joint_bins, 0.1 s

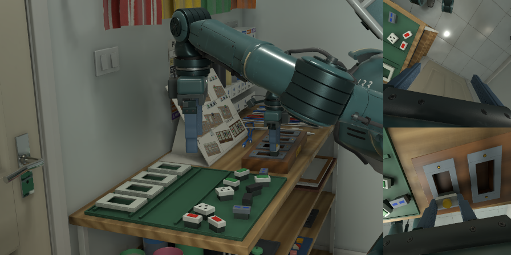R joints 116 111 -117 120 -99 93 27, 267 -487 897, 0 0 -100, -27 -96 0, 43. L joints 116 42 -92 92 -70 104 -128, 462 207 1123, 0 0 -100, 0 100 0, 110. Torso joints 369. Base. Camera 373 1166 1396, 9 -96 -26, -100 -9 -3

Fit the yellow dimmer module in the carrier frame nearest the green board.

129 129 126 128 127 127 128 77 128 128 128 128 128 128 128 255 128 128 128 128
